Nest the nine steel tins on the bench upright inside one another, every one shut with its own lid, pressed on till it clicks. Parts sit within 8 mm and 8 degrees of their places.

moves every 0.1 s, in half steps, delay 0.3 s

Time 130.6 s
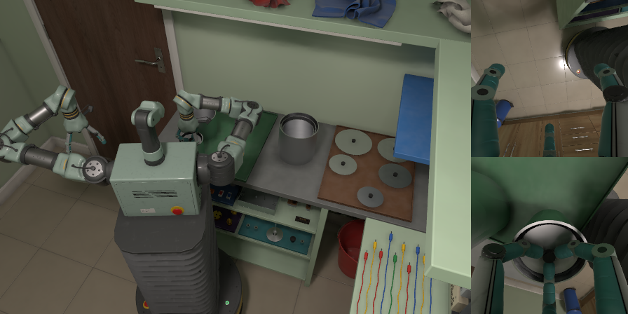C547 R439814563500600500459500409021t500481631i516509631m485508631e507772561 L332785536500600500600500502142t500582647i571459647m429459647e283748492

R514440496i502501501
R534418492
R562406485
R590402479
R612410475
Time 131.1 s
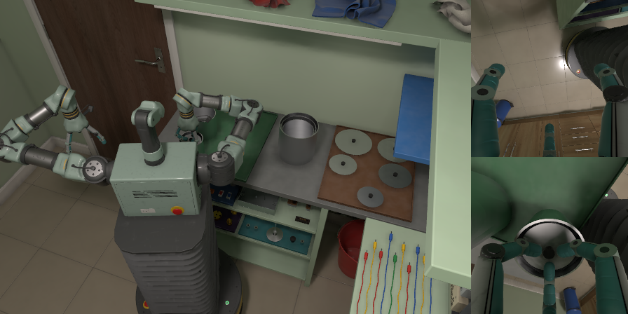C547 R439810563500600500459500409026t500478632i518511632m482510632e507769561 L332785536500600500600500502142t500582647i571459647m429459647e283748492

R628424471
R638444467
R644462465
R646478463
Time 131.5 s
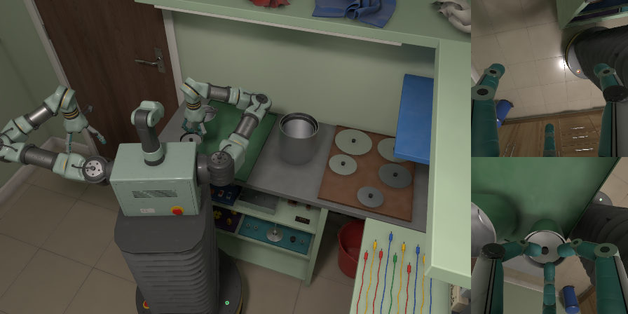C547 R451796561499600500459500409027t500478633i518510632m481511633e518759558 L332785536500600500600500502142t500582647i571459647m429459647e283748492

R648490461500500498500
R648500459
R648508457
R646514455
